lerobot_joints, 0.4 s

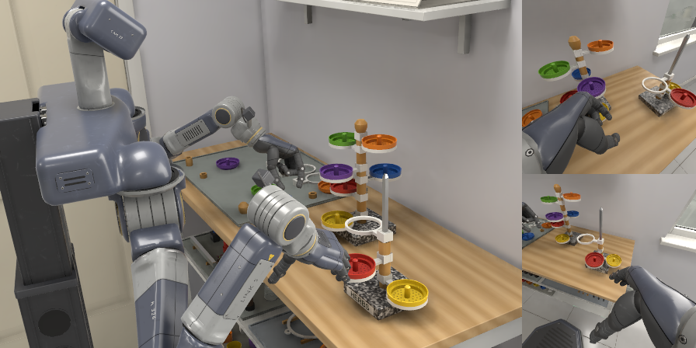R joints 94 54 -48 121 96 -104 22, 321 -291 1072, -13 48 -87, 99 12 -8, 96, tips 15 -12 123, 21 106 124, 4 106 125, -13 107 122, -28 104 102. L joints 65 64 -70 117 70 -71 49, 462 138 1047, -4 -52 -85, -100 7 0, 16, tips 15 -25 125, 15 -69 126, 6 -43 74, -10 -40 66, -22 -39 60. Torso joints 586. Base. Camera -12 -1152 1631, 28 89 -37, 94 -32 -7
{"right_j1.pos": 93.9, "right_j2.pos": 54.4, "right_j3.pos": -47.9, "right_j4.pos": 120.6, "right_j5.pos": 95.6, "right_j6.pos": -103.8, "right_j7.pos": 21.8, "right_grip.pos": 100, "right_thumb_x.pos": 15.0, "right_thumb_y.pos": -12.1, "right_thumb_z.pos": 123.1, "right_index_x.pos": 21.1, "right_index_y.pos": 105.7, "right_index_z.pos": 124.2, "right_middle_x.pos": 4.0, "right_middle_y.pos": 106.3, "right_middle_z.pos": 125.3, "right_ring_x.pos": -12.5, "right_ring_y.pos": 106.7, "right_ring_z.pos": 121.6, "right_little_x.pos": -28.2, "right_little_y.pos": 104.4, "right_little_z.pos": 102.2, "left_j1.pos": 64.7, "left_j2.pos": 63.8, "left_j3.pos": -69.6, "left_j4.pos": 116.7, "left_j5.pos": 70.0, "left_j6.pos": -71.3, "left_j7.pos": 49.4, "left_grip.pos": 17, "left_thumb_x.pos": 15.4, "left_thumb_y.pos": -24.9, "left_thumb_z.pos": 124.6, "left_index_x.pos": 15.2, "left_index_y.pos": -68.9, "left_index_z.pos": 125.8, "left_middle_x.pos": 6.0, "left_middle_y.pos": -43.1, "left_middle_z.pos": 74.0, "left_ring_x.pos": -10.2, "left_ring_y.pos": -40.5, "left_ring_z.pos": 66.0, "left_little_x.pos": -21.5, "left_little_y.pos": -38.7, "left_little_z.pos": 59.7, "t1.pos": 586.0, "forward.pos": 0.0, "left.pos": 0.0, "turn_left.pos": 0.0}

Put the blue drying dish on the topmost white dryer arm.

{"right_j1.pos": 93.9, "right_j2.pos": 54.4, "right_j3.pos": -48.0, "right_j4.pos": 120.6, "right_j5.pos": 95.5, "right_j6.pos": -103.8, "right_j7.pos": 21.7, "right_grip.pos": 100, "right_thumb_x.pos": 14.9, "right_thumb_y.pos": -12.0, "right_thumb_z.pos": 123.1, "right_index_x.pos": 21.1, "right_index_y.pos": 105.6, "right_index_z.pos": 124.3, "right_middle_x.pos": 3.9, "right_middle_y.pos": 106.3, "right_middle_z.pos": 125.3, "right_ring_x.pos": -12.6, "right_ring_y.pos": 106.7, "right_ring_z.pos": 121.6, "right_little_x.pos": -28.2, "right_little_y.pos": 104.3, "right_little_z.pos": 102.2, "left_j1.pos": 75.7, "left_j2.pos": 61.1, "left_j3.pos": -68.8, "left_j4.pos": 105.8, "left_j5.pos": 82.3, "left_j6.pos": -72.7, "left_j7.pos": 22.5, "left_grip.pos": 12, "left_thumb_x.pos": 15.5, "left_thumb_y.pos": -28.9, "left_thumb_z.pos": 123.8, "left_index_x.pos": 15.3, "left_index_y.pos": -63.8, "left_index_z.pos": 125.0, "left_middle_x.pos": 5.7, "left_middle_y.pos": -43.4, "left_middle_z.pos": 73.9, "left_ring_x.pos": -10.3, "left_ring_y.pos": -40.3, "left_ring_z.pos": 66.1, "left_little_x.pos": -21.3, "left_little_y.pos": -39.3, "left_little_z.pos": 59.4, "t1.pos": 586.6, "forward.pos": 0.1, "left.pos": 0.2, "turn_left.pos": 0.0}
